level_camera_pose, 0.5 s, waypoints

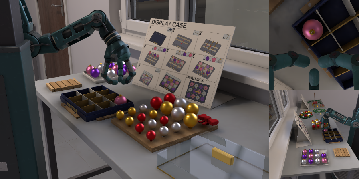R -64 370 1129, 4 100 -1, -83 4 55, 17, tips 0 -17 137, 14 8 136, -14 8 136. Base. Camera 449, -1 33 94, 100 3 0
R484592532504600499417504555017t500500500i500500500m500500500 B500500500

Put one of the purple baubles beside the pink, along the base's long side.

R483593582502600500417502556017i499500500
